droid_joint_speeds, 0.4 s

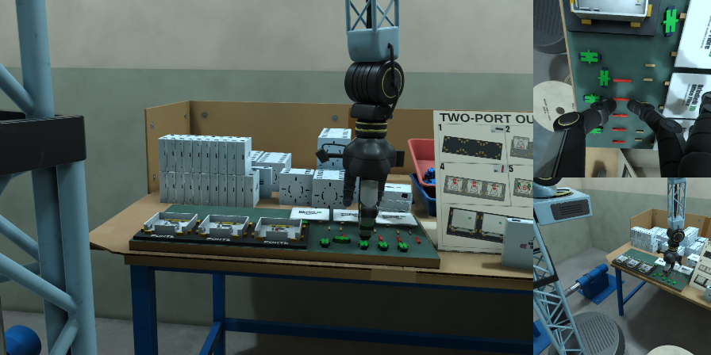R joints 15 75 -1 97 9 8 -45, 635 -164 48, 0 1 -100, 93 36 0, 17, tips 0 -22 176, 30 125 157, 0 19 178, -30 125 156. Torso joints 798. Base. Camera -257 -421 339, 86 46 -21, 47 -88 1

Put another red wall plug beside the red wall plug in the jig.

[0.00, 0.00, 0.00, -0.01, 0.00, 0.00, 0.00, 0.93, 0.000, 0.008, -0.001, 0.000, 0.000, 0.000, 0.000, -0.012, 0.000, 0.000, 0.000, 0.000, 0.000, 0.000, 0.000, 0.000]
